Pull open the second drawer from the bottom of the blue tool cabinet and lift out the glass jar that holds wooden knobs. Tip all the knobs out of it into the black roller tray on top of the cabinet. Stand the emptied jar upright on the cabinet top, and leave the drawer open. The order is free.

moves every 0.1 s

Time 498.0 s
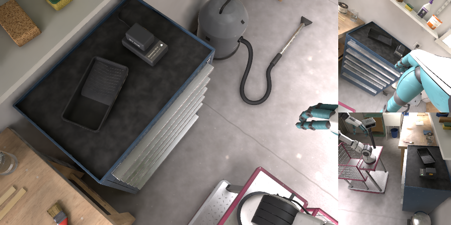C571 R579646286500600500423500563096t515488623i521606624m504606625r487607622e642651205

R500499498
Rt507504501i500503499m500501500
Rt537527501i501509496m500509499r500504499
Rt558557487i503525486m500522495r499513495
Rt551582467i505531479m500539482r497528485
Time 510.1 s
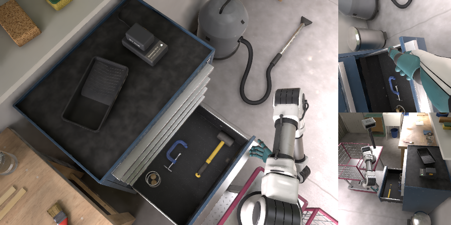C571 R589836315402508519517583553000t564595579i523580604m504584611r487578606e604741343

R459502517520481495500
R459502517520482495500
R457501517520481495500e459498507
R456502515520481495500e456498505
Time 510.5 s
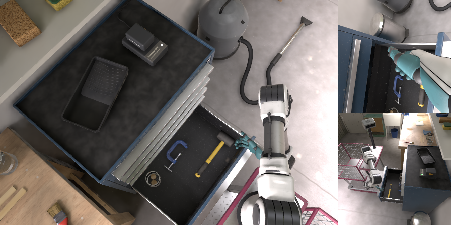C571 R572838321401514495505564577000t564595579i523580604m504584611r487578606e589740346

R453504513520481495500e455499503
R450511506519482495500e455504501
R443517498519482495500e452510498
R441523488517484495500e453517494
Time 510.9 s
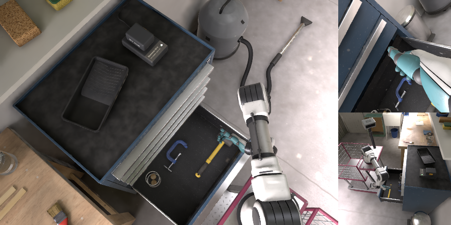C571 R551843324407525474486541590000t564595579i523580604m504584611r487578606e570742347

R442526483515487496500e455521491
R444529480513488496500
R443530479513488496500
R445529478512489496500
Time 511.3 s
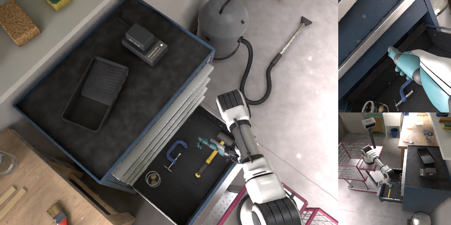C571 R528855316414537464471524593000t564595579i523580604m504584611r487578606e552750342

R443530477512489497500
R444529478512489497500
R444529478513489496500
R447527479512489496500
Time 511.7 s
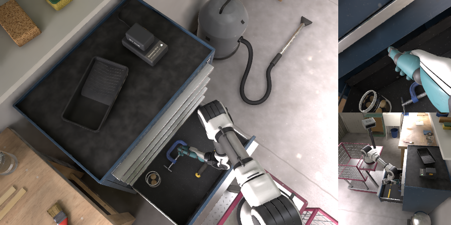C571 R505869307423547458457510590000t564595579i523580604m504584611r487578606e535758334

R451525480511490497500
R462519484509492498500
R475512490506495498500
R487505495
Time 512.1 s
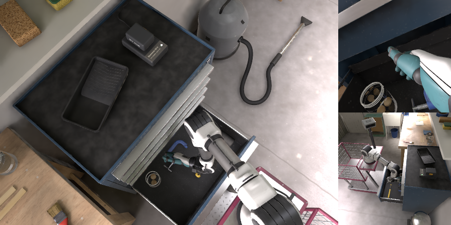C571 R489878301430555455447501585000t564595579i523580604m504584611r487578606e523763327

hold
R500499499501500500500
hold
hold
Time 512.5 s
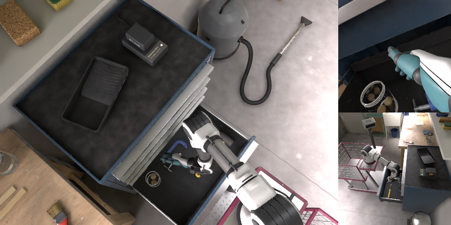C571 R488878300430556455446500584000t564595579i523580604m504584611r487578606e522763326

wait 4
R501499501
Re497500498
hold
hold
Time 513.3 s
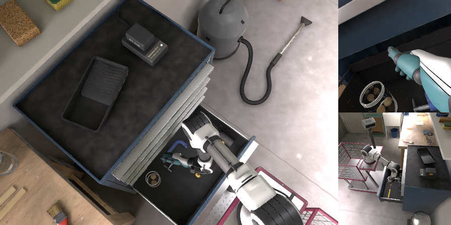C571 R488878301430556455446500584000t564595579i523580604m504584611r487578606e522763325

Rt502498502i500501503
Rt511478515i499506512m500503503r500501501
Rt506447534i499516519m500508508r500508508
Rt478419542i498527514m500514511r500518513
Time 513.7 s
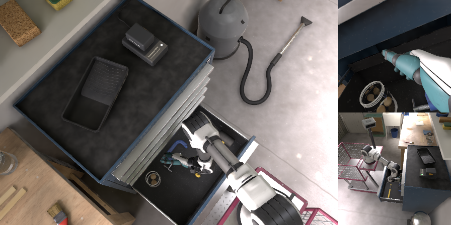C571 R488879301430556455446500584000t574576594i523588617m504587615r487581609e522763325

Rt443413530i498516508m500519510r501521513
R500498499t449440513i499504502r501517507
Rt466469499i500499500
Rt488489497r500505500
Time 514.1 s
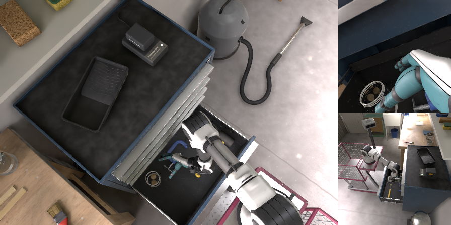C571 R488878301430556455446500584096t522492625i521604625m504606625r488604621e522763325

Rt493496498r500503500
R497501497
R492506494t498499500
R484513489
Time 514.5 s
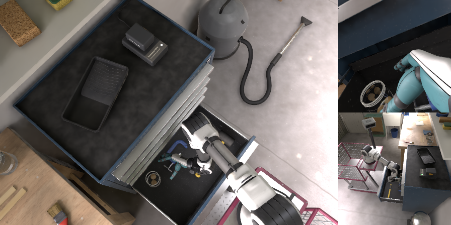C571 R487880300430556455446500584096t515488623i521601626m504607625r488607621e521764325

R477519485
R475522483m500499500
R476521483
R479518485t500502500i500503499m500498500r500498500
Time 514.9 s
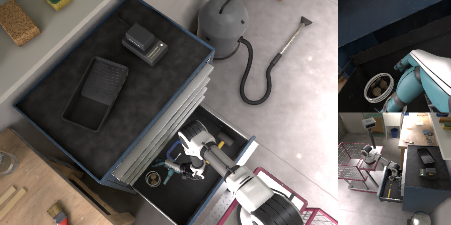C571 R477889293430556455446500584096t515488623i521601626m504606625r488607621e518772318

R481516487
R484514489t500502500i500502499m500498500r500498500
R487512490
R490507493
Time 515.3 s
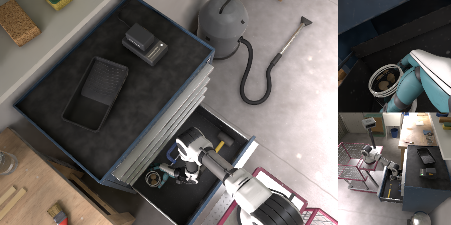C571 R471894289430556455446500584096t515490623i521601626m504604625r488604621e516778313

Rt500500501
R499499499i500504499
Ri500505498
Rt500508501m500494501r500495500
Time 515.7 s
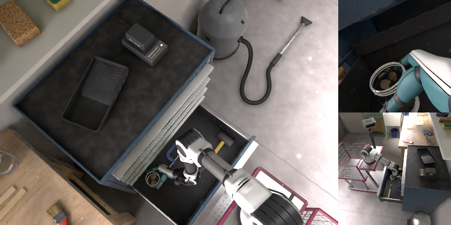C571 R469896288430556455446500584096t515490624i521602626m504604625r488604621e516779312

Rm500494500
Ri500503499r500495500
Rt500504500m500495500r500495500
Rt500499500m500495500r500495500
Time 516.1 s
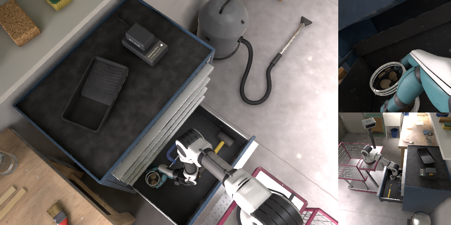C571 R469896288430556455446500584088t515497624i521601626m504598625r488599621e516779312

Rt500498500m500495500r500495500
Rm500495500r500495500
Rt500507501i500499500m500499500r500499500
Rt501521501i500491502m500495500
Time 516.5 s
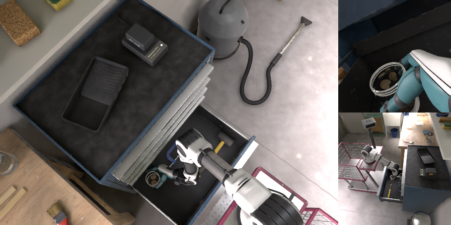C571 R469896288430556456446500584087t515495624i521602625m504593625r488592621e516779312

Rt501535499i500484503m500492500
Rt502536498i500484502m500489499
Rt501536497i499484502m500488499
hold
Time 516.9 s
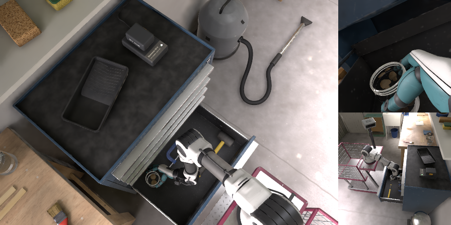C571 R469896288430556455446500584080t515500625i521597627m504592625r488593621e516779312

hold
R502489499
R506479499
R514471503
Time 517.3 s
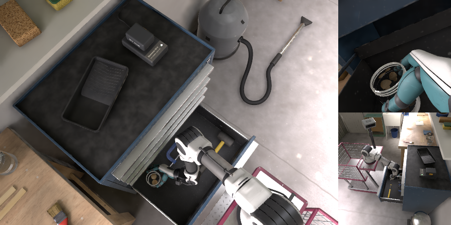C571 R471891288430556456446500584080t513500625i521597627m504592625r488593621e515776314

R523468508500501500500t504536498
R534468516500503500500
R543469521500504500500
R548470524500504500500
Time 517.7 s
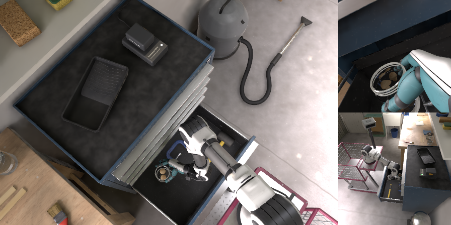C571 R486879295428556459450500587080t514500625i521597627m504592625r488593621e519766322

R549469525500503501500
R547466523500502501500
R545462521499502500500
R541456518499500500500
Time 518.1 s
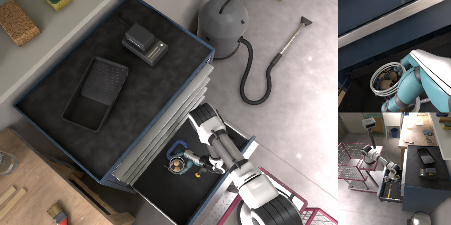C571 R505865305427556461453500588080t514500625i521597627m504592625r488593621e528756332

R539449516500498500500
R535444512500496501500
R532440509500495501500
R526438508500492500500
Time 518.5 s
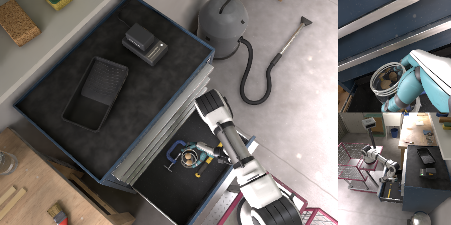C571 R518845309429556458449500586080t514500625i521597627m504592625r488593621e533738338

R522436508500490500500
R516435509500487501500e493440496
R511433510500485501500e489436490
R504433510500482500500e486434483
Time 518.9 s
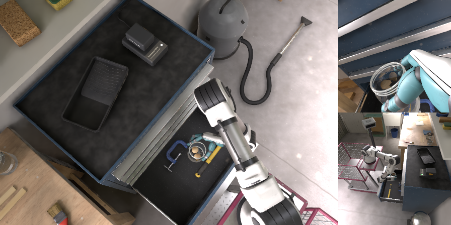C571 R525819312437556447435500576080t514500625i521597627m504592625r488594621e530713337

R499432511499479500500e485432477
R494433510499477500500e485434471
R490432510499477500500e486436467
R487433506499480500500e489441464
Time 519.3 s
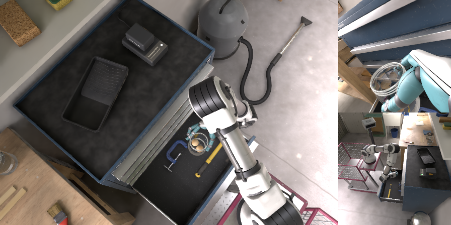C571 R524788317459556428413501550080t514500625i521597627m504592625r488594621e524685326

R486432502498483499500t504536497i499486502e492443461
R485434497497488498500e496447459
R483434494496493498500e500448456
R481434489495498497500e504448452
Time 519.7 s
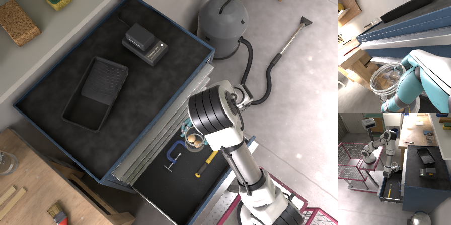C571 R518761315472554420407505536080t515500625i520597627m504592625r488594621e522661308

R480436484494502496500e509449448
R479437480494505495500e515449443
R478438478493508495500e523450439
R478439477493511494500e533451435
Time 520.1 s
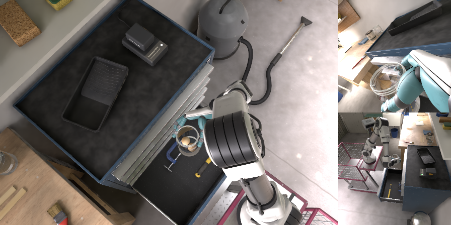C571 R509736308469549418411516543080t515500624i520597627m504592625r488594621e527640284

R478441477493511494500
R479441476493511494500
R481446478494510495500
R486458483495508496500
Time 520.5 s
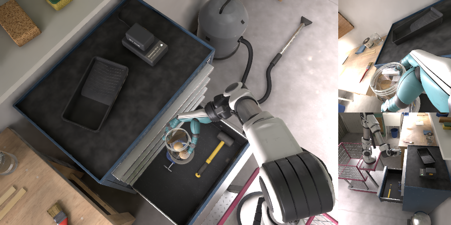C571 R500714299461544419420527553080t515500624i520597627m504592625r488594621e549623259

R490471489497506497500
R495485494498503499500
hold
hold
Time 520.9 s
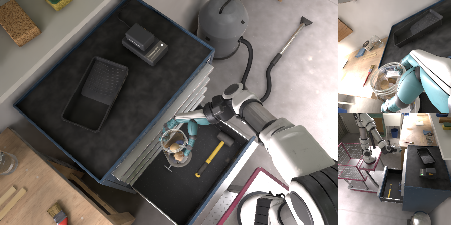C571 R498709297459543420422530555080t515500624i520597627m504592625r488594621e562620254

hold
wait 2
R500499497
hold
Rt502536498i499486502
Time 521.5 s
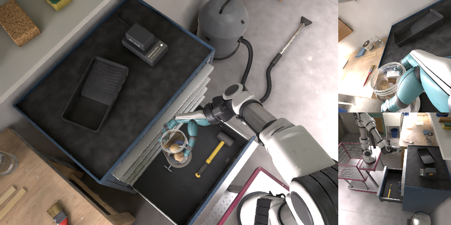C571 R498709297459543420422530555080t515500624i520597627m504592625r488594621e562620253

hold
hold
R495499500499503498500
R489499501497506496500
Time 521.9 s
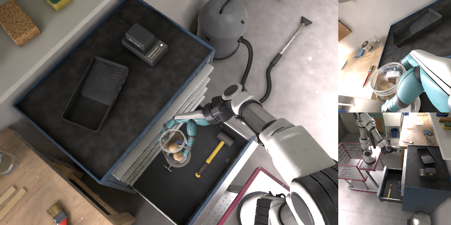C571 R497710297458543420424532557080t514500625i520597627m504592625r488594621e562620253

R480500502493510493500
R473501504491515491500
R466503505489518489500
R465502505488520489500
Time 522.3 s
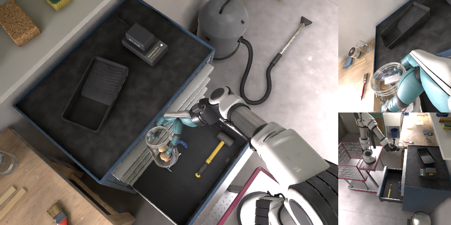C571 R485711300447538425443549566080t514500625i520597627m504592625r488594621e561620252

R462503505488521488500
R463502506488522488500
R462502506487521488500e480503493
R462502506487522487500e474504492
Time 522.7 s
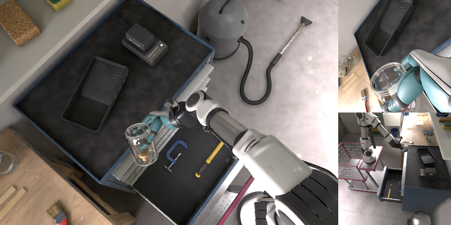C571 R469712303432536436473569567080t514500625i520597627m504592625r488594621e556621250

R461502505487522487500
R460502505487521488500
R458503507486518489500
R456503510484515490500
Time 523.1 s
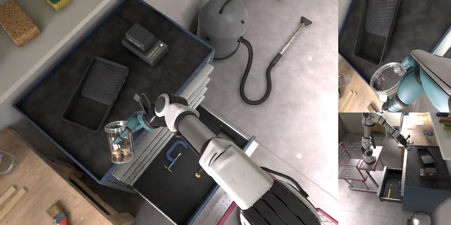C571 R451714307423537449503583556080t514500625i520597627m504592625r488594621e541624247

R455503512483511493500
R455503514483507495500
R456504515482503498500
R457504515482501499500e450535527
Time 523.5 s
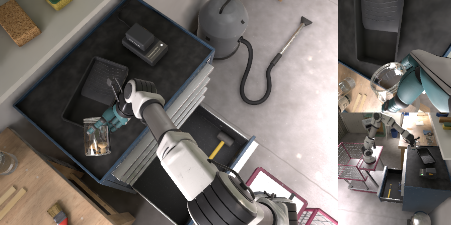C571 R435716312421531448513592536080t514500625i520597627m504592625r488594621e519635251

R463503514482500500500
R471501511483500500500
R484499510484501500500
R495498507485500500500
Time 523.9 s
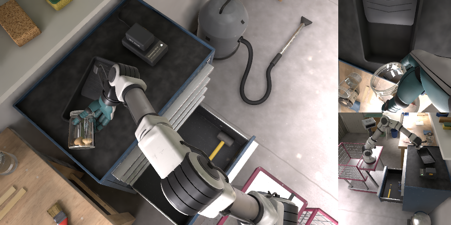C571 R422717318420517442514598510080t514500625i520597627m504592625r488594621e506646263

R500497505485500500500t504536498i499487502
R501498505485500499500
R501497504485500500500
R501498504485500500500
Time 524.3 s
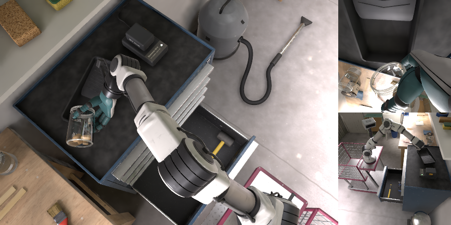C571 R422716320421505440514598489080t515500625i520597627m504592625r488594621e504651272

R501498505485500500500
R500499506484500499500
R500498506484500499500
R500499505485500499500
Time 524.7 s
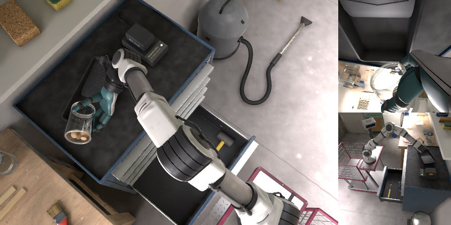C571 R422716323420493440516593468080t515500625i520597627m504592625r488594621e503657281

R500498505485500500500
R500499505485500500500
R501499505487500500500e502512521
R501499502491499500500e504508517
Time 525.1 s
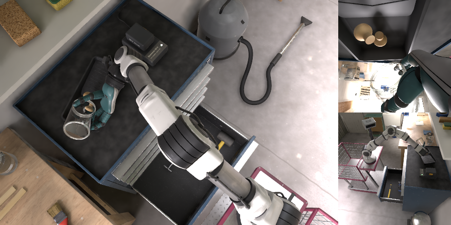C571 R422715325420482442516585451080t516500625i520597627m504592625r488594621e503662289

R501498501495500500500
Rt501536497
R500498499500500500500
R500498498
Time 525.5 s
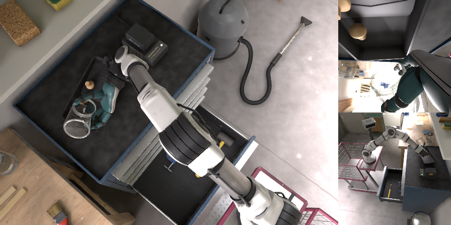C571 R422715326420480443516584448080t516500625i520597627m504592625r488594621e504663291

hold
hold
hold
hold
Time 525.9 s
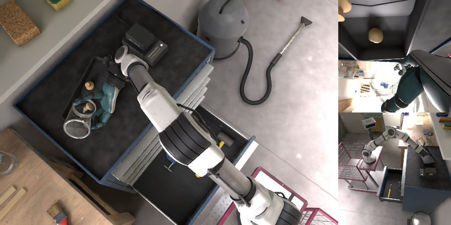C571 R422715326420480443516584448079t515500625i520597627m504592625r488594621e504663291

hold
hold
Rt500536497
hold
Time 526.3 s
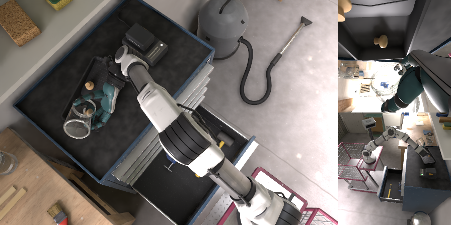C571 R422715326420480443516584448079t515501625i520598627m504592625r488594621e504663291

hold
hold
hold
hold
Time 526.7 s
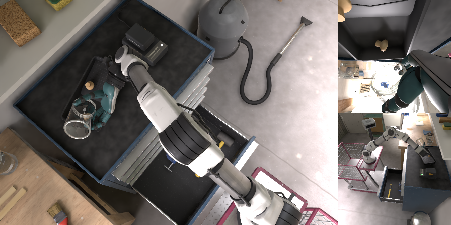C571 R422715326420480443516584448079t514501625i520598627m504592625r488594621e504663291

hold
hold
hold
hold
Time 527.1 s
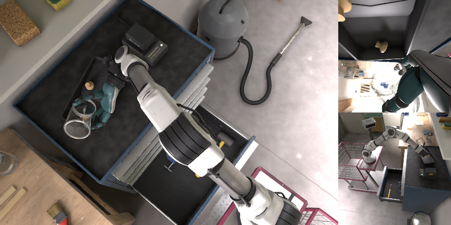C571 R422715326420480443516584448079t514501625i520598627m504592625r488594621e504663291

hold
hold
R502497500503499501500
R505495502507498503500
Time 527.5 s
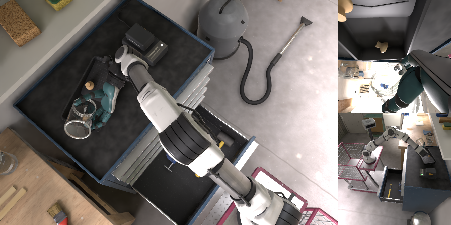C571 R423715326421481441516586451079t514501625i520598627m504592625r488594621e504663291

R509493505513497506500
R513491507518497508500
R516488509521496509500t503535498i499487502
R517487510523495510500
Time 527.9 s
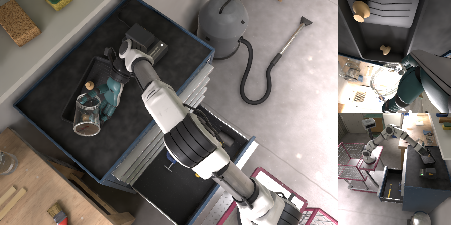C571 R427713329425487435509595471079t514501625i520598627m504593625r488594621e507658289

R518487511525495511500
R517489510525495510500
R519489511525495510500e510484487
R519491511524495510500
